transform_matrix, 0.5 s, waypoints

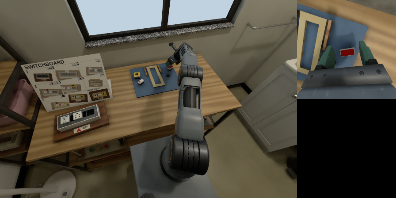R 726 -223 79, 45 23 -86, 45 -89 1, 61. Base. Camera 9 148 713, 55 -15 -82, -26 -97 0
matrix: 0.767 0.453 0.455 0.726 0.393 -0.891 0.226 -0.223 0.508 0.005 -0.861 0.079; gripper: 0.061
base: 0.000 0.000 0.000

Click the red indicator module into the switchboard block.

matrix: 0.761 0.464 0.454 0.724 0.401 -0.886 0.234 -0.221 0.511 0.004 -0.860 0.052
